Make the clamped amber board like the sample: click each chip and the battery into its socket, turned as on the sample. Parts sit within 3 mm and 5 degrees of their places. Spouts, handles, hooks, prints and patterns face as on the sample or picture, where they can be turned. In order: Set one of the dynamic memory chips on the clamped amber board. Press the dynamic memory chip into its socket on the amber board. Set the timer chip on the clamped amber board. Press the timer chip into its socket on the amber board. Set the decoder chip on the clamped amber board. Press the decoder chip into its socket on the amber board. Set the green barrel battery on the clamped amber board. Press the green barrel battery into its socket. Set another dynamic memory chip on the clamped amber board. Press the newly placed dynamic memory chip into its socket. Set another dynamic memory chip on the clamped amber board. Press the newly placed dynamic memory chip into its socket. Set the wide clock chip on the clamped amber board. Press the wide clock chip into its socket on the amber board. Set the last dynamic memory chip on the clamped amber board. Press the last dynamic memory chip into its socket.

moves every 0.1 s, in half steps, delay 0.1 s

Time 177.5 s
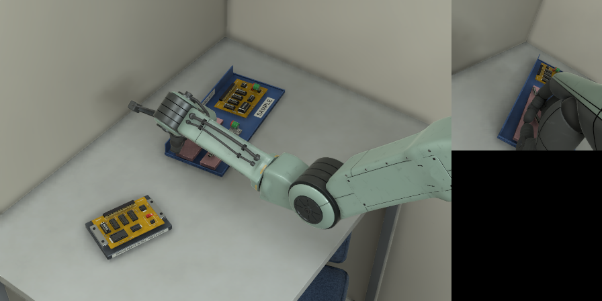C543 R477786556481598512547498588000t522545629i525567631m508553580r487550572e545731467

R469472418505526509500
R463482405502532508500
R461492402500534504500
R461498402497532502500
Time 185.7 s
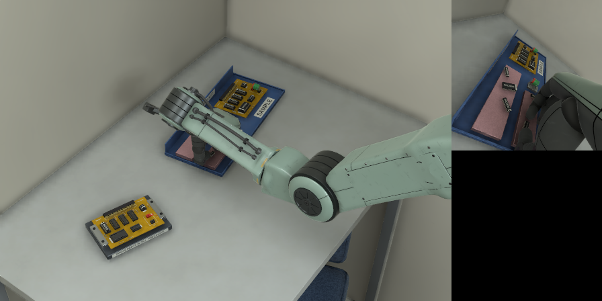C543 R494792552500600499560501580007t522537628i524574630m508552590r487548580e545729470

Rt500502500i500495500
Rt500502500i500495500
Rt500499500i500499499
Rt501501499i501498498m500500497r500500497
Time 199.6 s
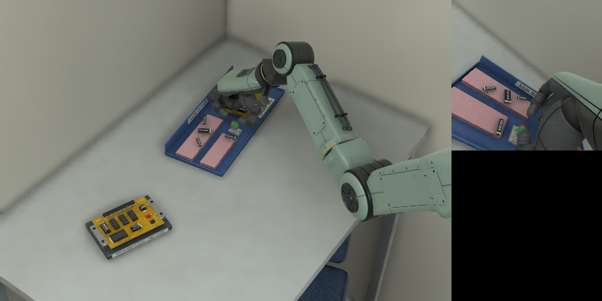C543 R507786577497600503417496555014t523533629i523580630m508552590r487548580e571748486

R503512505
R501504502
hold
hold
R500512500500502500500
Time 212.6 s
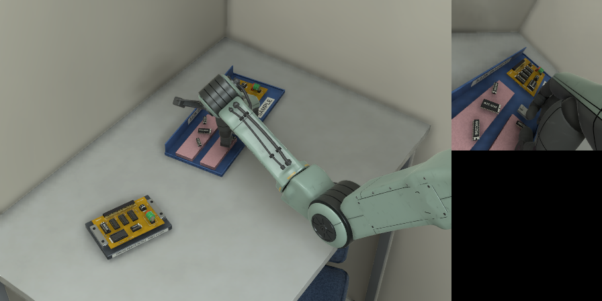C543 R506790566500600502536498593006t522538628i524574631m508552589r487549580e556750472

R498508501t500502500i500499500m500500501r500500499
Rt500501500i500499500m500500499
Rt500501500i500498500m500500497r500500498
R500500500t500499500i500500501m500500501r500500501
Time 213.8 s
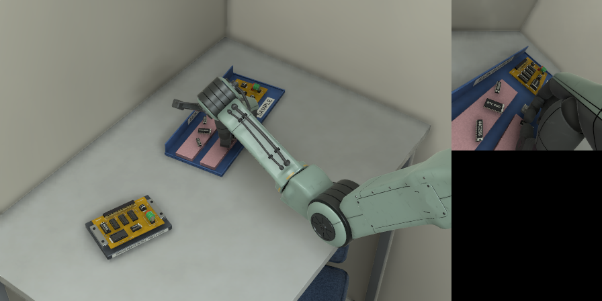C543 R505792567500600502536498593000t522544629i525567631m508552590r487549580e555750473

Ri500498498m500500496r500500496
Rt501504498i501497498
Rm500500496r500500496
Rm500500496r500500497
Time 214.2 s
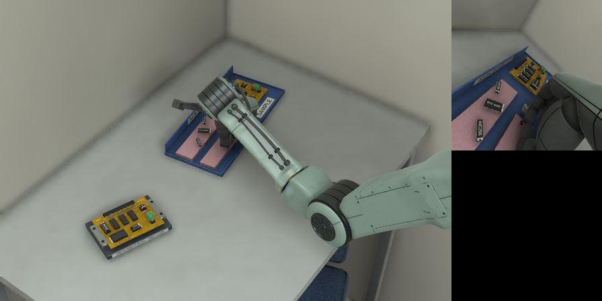C543 R505792567500600502536498593000t522544628i525566631m508552586r487549576e555750473

R500498500m500500496r500500497
R500492500t500503499m500500496r500501497
R500482500
R497476495501496502500
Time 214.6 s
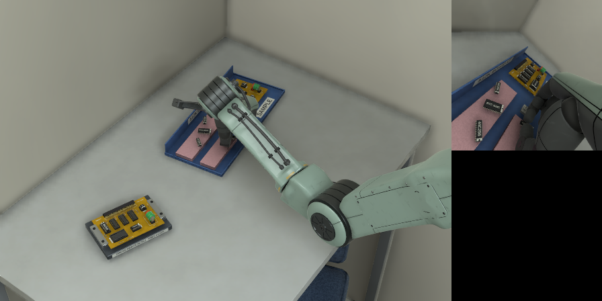C543 R505791567500600502536498593000t522544628i525566631m508552581r487549572e555750473

R493474488504490502500
R487476482507482503500
R482478478508476505500
R476484472510470505500
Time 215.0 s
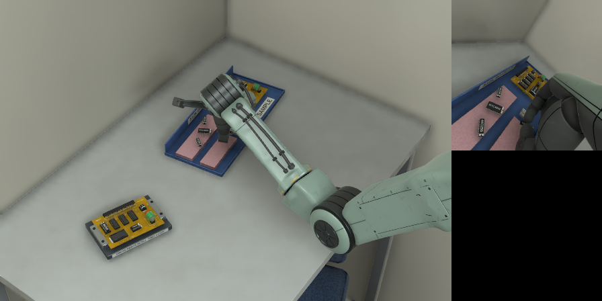C543 R503785564498600506526495596000t522544628i525566631m508552581r487550572e557752470

R473484467513464506500
R469486461516458507500
R464488456517452508500
R458490451519446507500
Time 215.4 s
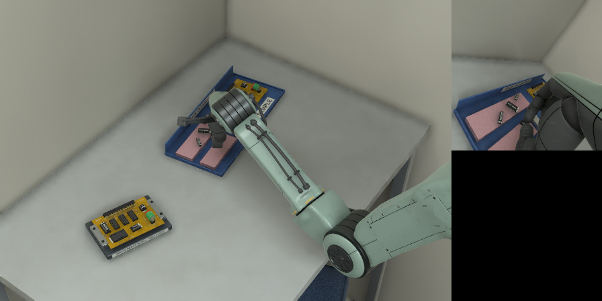C543 R496782557490598515498485599000t522544628i525566631m508552581r487550572e563758462

R455490446519442505500
R452492445520438502500
R451494443517438501500
R450496441515438498500
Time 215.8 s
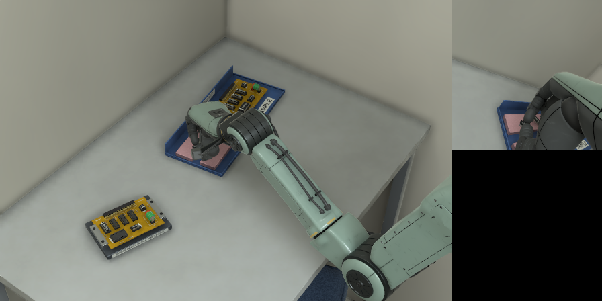C543 R486780545480595522456471585000t522544628i525566631m508552581r487550572e571764453

R448498443514436496500
R448500443512436493500
R450502441510436489500
R448502443506436487500
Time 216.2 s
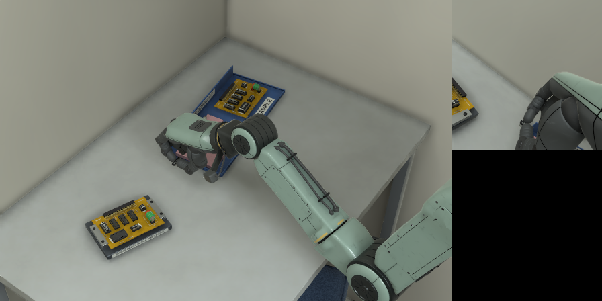C543 R474779532475594522421467552000t522544628i525566631m508552581r487550572e573765451

R448504443502436485500
R449504444499438484500
R450506446498440482500
R455506450496444482500
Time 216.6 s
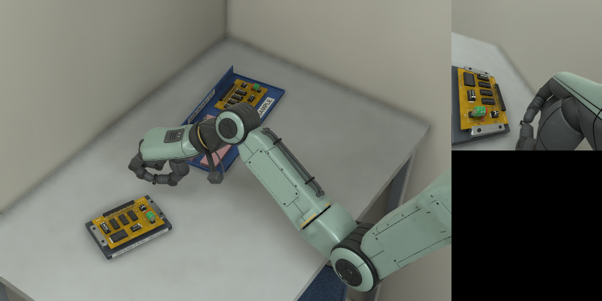C543 R463780519478597514403477509000t522544628i525566631m508552581r487550572e566761457

R460506454496450482500
R463508459495456484500
R467508462493460485500
R473510467493466485500
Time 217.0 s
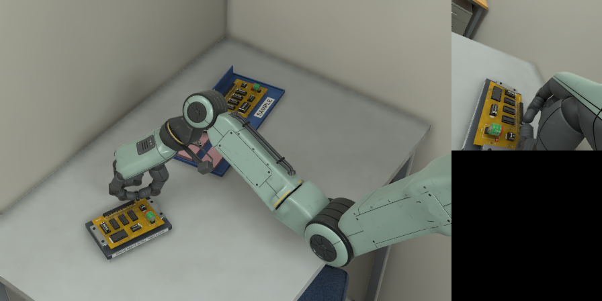C543 R455782509487599505404489473000t522544628i525566631m508552581r487550572e554753464

R476510472494470487500
R481510477495474491500
R484510482496480493500
R489514486497486495500
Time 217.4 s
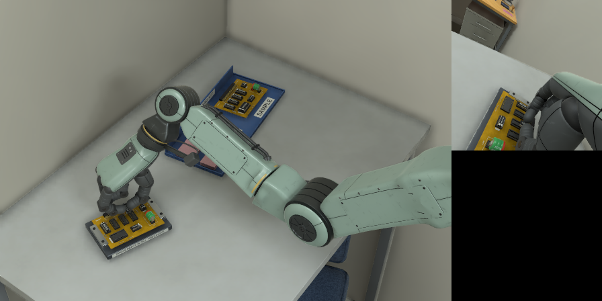C543 R450784503495600500412496453000t522544628i525566631m508552581r487550572e544745469

R491514489498490497500
R497510495498494497500
hold
hold
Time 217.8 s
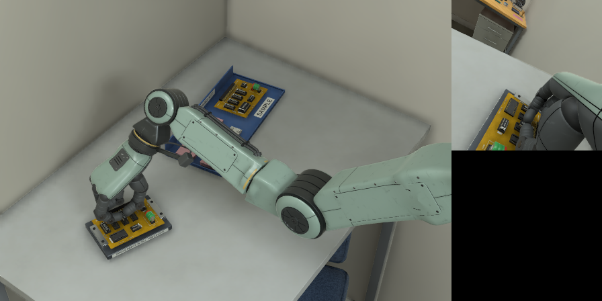C543 R449787501499600498415498447000t522544628i525566631m508552581r487550572e541741471

hold
R502506499501500502500
R501512497
R501512497
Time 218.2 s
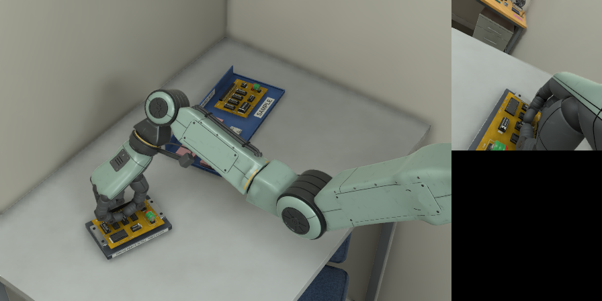C543 R449788501498600498415497447000t522544628i525566631m508552581r487550572e541742470

R500506500
R500504500
hold
R500502500
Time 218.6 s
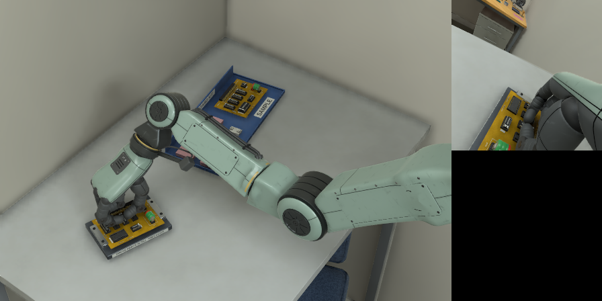C543 R449789501498600498415497448000t522544629i525566631m508552581r487550572e541742470

R499504503
hold
R500504500
hold
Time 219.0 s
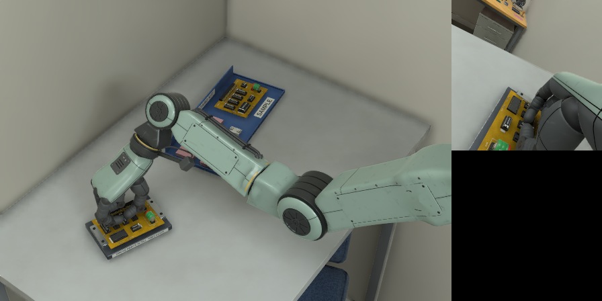C543 R449789501498600498415497447000t522544628i525566631m508552581r487550572e541742470

hold
R500502500t501502499i500498499
Rt500500501i500499500
Rt500499500i500501500
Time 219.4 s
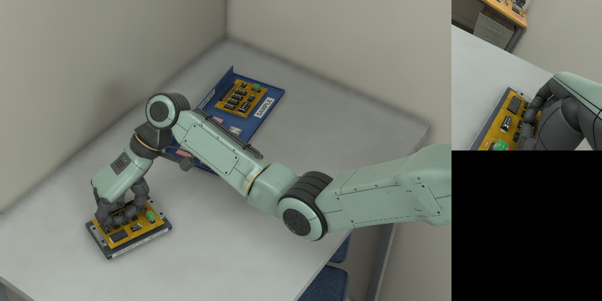C543 R449789501498600498415497448000t522544628i525566631m508552581r487550572e541742470

hold
R500500500t500498500i500502500
R498496501t500498500i500502500
R499490506t500496500i500504500
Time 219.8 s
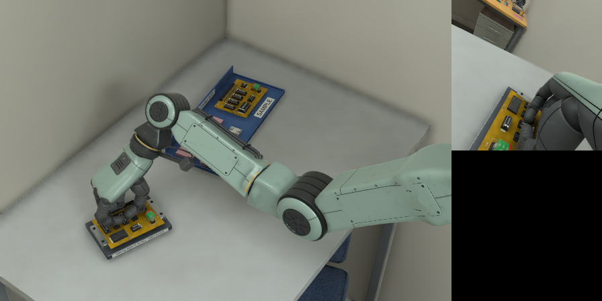C543 R449789501498600498415497448000t522542628i525568631m508552581r487550572e541742470

R499486510t500498500i499505500m500500504r500499504
R500490507m500500506r500499506
Ri499502500m500500507r500499506
Rm500500505r500500504
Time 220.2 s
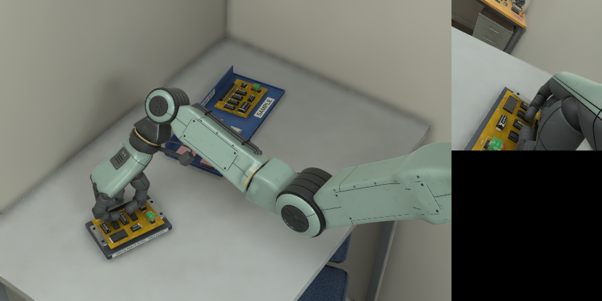C543 R449787503498600498415497447003t522540628i524573631m508552585r487549576e541741471

hold
Rt500502500i500498500m500500502r500500502
R497500495499500503500t500505500i500495500
R493502493499500506500
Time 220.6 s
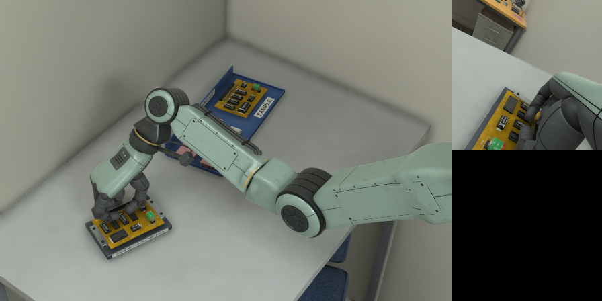C543 R449787502498600498415497448002t522541628i524572631m508552589r487549579e541741471

R493502493496500505500t500504500i501495500
R496502493498500504500t500503500i501495500
R498502497499500503500t500503500i501495500
R499506498t500503500i500496500
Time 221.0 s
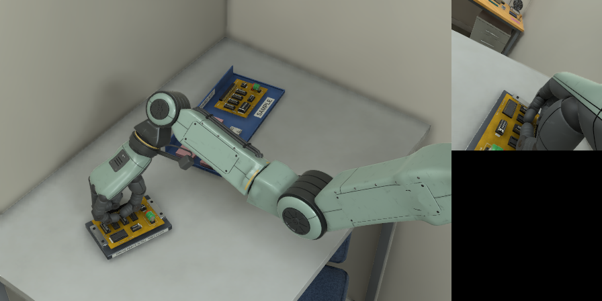C543 R448788501494600497415493448000t522546629i525565631m508552590r487549580e541742471

R500512500t500504500
R500518500t500500499i500498499
R499528498t501502499i501497498m500500497r500500497
R497532499t500501500i501496498m500499496r500500496
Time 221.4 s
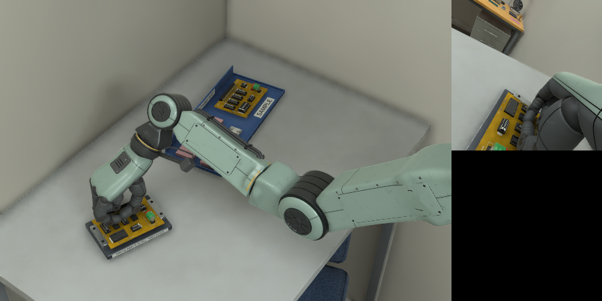C543 R448789501493600497415493448000t522548627i525563631m508552590r487549580e541742470

R498530497
R498530497t500501502i500497499m500500496r500500496
Rm500500496
Rr500500497
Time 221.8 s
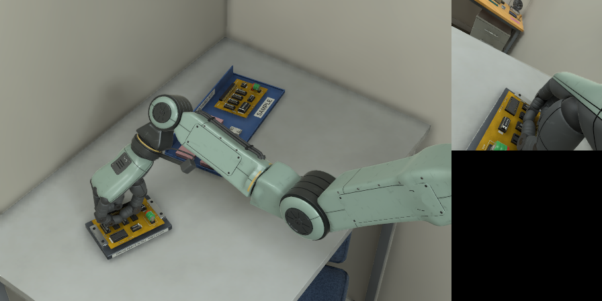C543 R448790501493600497415493448000t522548625i525563630m508552585r487549575e541742470

R496526498m500500498r500501498
R496506498t500498503i500501500m500500501r500501500
R497486499t500493503i499508500m500500503r500500504
R503472505499502503500t500490502i499512500r500499507
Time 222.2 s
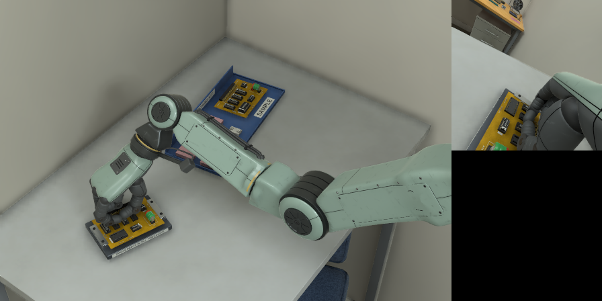C543 R448789501494600497415493448000t522547627i525563630m508552583r487549573e541742470

R513462518502504508500t500492501i499510500m500500503
R528466539507506512500m500500503
R538474559510508517500m500501504
R545484573513510520500
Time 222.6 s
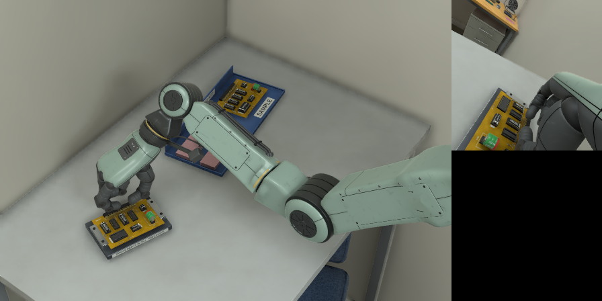C543 R451782507487599501414489450005t522539628i524575630m508551587r487548579e545744471

R550490582514512519500
R553494587514514515500
R555498586511514510500
R555500586507514503500
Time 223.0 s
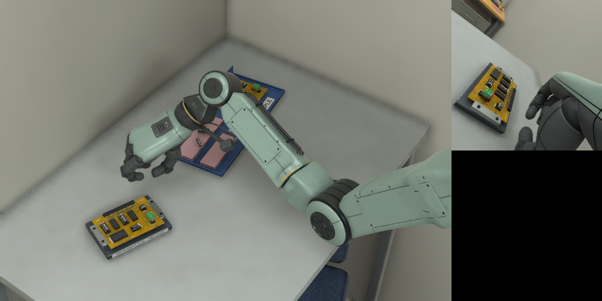C543 R462779526475596512411482457006t522538628i524575630m508552589r487548580e555749473

R553506587502514496500
R552510588496514490500
R551512586491514485500
R547514581487512482500
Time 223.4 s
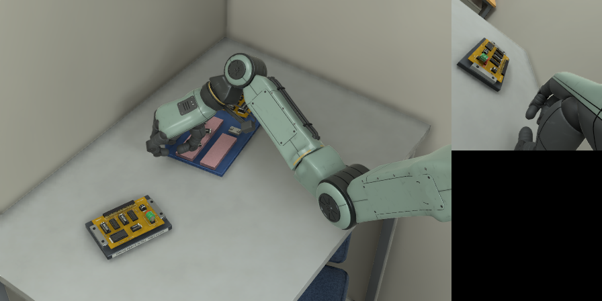C543 R474781545480597514407485467006t522538628i524575630m508552589r487548580e560747480

R543516574484512482500
R536518562484510482500
R529520550486508485500
R521522534491506489500
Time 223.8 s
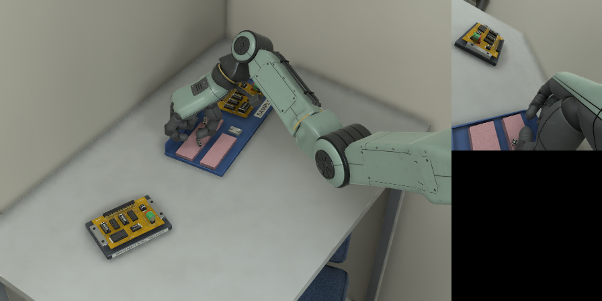C543 R483785560493600503403494476006t522538628i524575630m508552589r487548580e558734494

R513522520496504493500
R505514509
R501504502
hold
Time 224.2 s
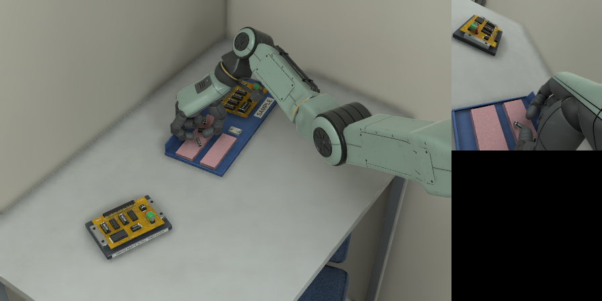C543 R486789564497600499402497478006t522538628i524575630m508552589r487548580e557726501

hold
R500508496t500502500i500499500
R499514491499502498500
R499514491t500503499i500497499m500500497r500500497
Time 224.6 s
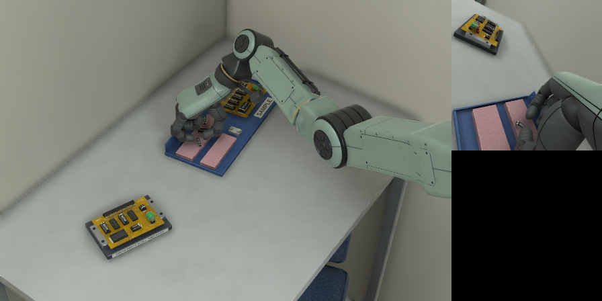C543 R486790563498600499402498478005t522539628i524574630m508552589r487548580e557727500

R499508498t500499500i499500500m499500500r500500501
Rt500501500i500498500m500500499r500500499
Rt500501500i500498500m500500497r500501497
Rr500500496
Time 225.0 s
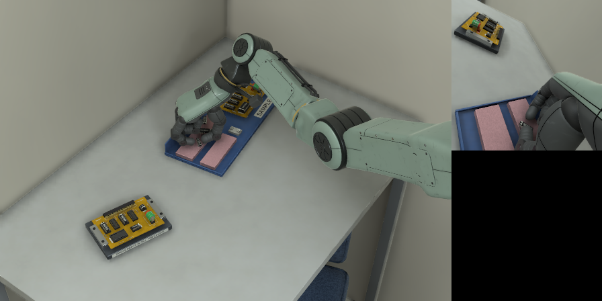C543 R486792562498600499402498479004t522540628i524573630m508552588r487548579e557728499

Rt500499500i500500501m500500502r500500502
Rt500500501i500499501
Rt500504501i501496501
R500502500i501495500
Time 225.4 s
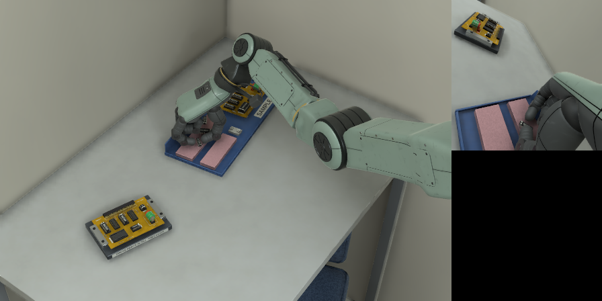C543 R486792562498600499402498479002t522540628i524571631m508552589r487548579e557728499

Rt500505500i501494500
Rt500504500i500494500
Rt500500499i500499499
Rt500502498i500498497m500500497r500500497
